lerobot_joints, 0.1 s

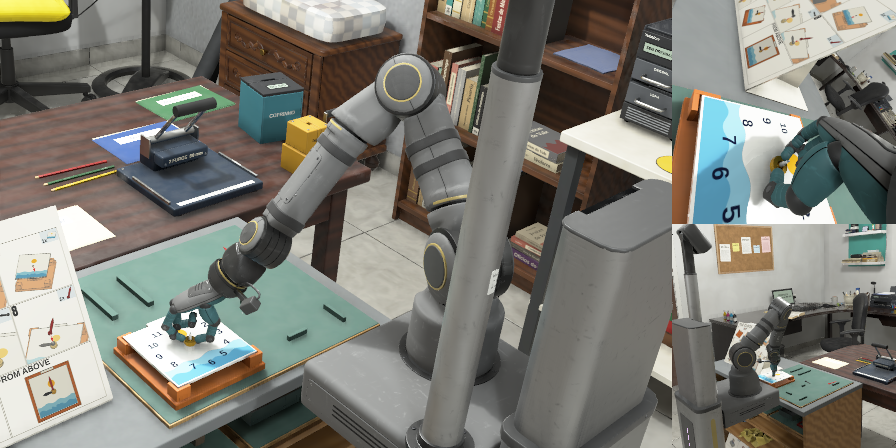R joints 21 41 49 130 38 -16 -73, 396 220 45, -1 1 -100, 71 70 0, 7, tips 15 25 90, 15 51 92, 5 37 54. Torso joints 532. Base. Camera -593 960 974, 60 -63 -49, -68 -73 10
{"j1.pos": 21.2, "j2.pos": 41.4, "j3.pos": 49.1, "j4.pos": 129.5, "j5.pos": 37.7, "j6.pos": -16.2, "j7.pos": -73.3, "grip.pos": 8, "thumb_x.pos": 14.9, "thumb_y.pos": 24.8, "thumb_z.pos": 90.4, "index_x.pos": 15.0, "index_y.pos": 51.0, "index_z.pos": 92.3, "middle_x.pos": 5.4, "middle_y.pos": 37.0, "middle_z.pos": 53.6, "t1.pos": 531.6, "forward.pos": 0.0, "left.pos": 0.0, "turn_left.pos": 0.0}

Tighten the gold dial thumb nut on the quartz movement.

{"j1.pos": 11.8, "j2.pos": 41.6, "j3.pos": 50.7, "j4.pos": 131.1, "j5.pos": 59.2, "j6.pos": -41.4, "j7.pos": -58.1, "grip.pos": 0, "thumb_x.pos": 15.3, "thumb_y.pos": 28.5, "thumb_z.pos": 88.9, "index_x.pos": 16.0, "index_y.pos": 45.3, "index_z.pos": 89.6, "middle_x.pos": 5.4, "middle_y.pos": 37.0, "middle_z.pos": 53.5, "t1.pos": 531.6, "forward.pos": 0.0, "left.pos": 0.0, "turn_left.pos": 0.0}
